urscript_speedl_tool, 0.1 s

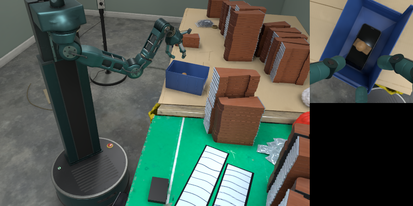R 150 679 1335, 34 93 12, -39 25 -88, 52, tips 0 -34 152, 30 17 152, -30 17 153. Camera 1705, 1 61 79, 100 -2 0

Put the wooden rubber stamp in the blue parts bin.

halt
